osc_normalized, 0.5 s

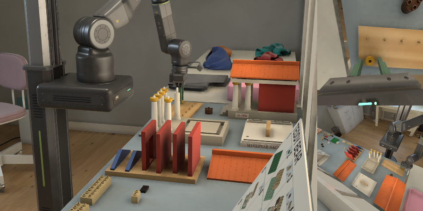R 326 285 28, 0 0 -100, 9 -100 0, 44. Base. Camera 757 -1552 521, -27 93 -27, 96 27 -1

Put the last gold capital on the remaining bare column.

[0.000, 0.001, -0.018, -0.001, 0.007, -0.002, 0.92, 0.000, 0.000, 0.000]
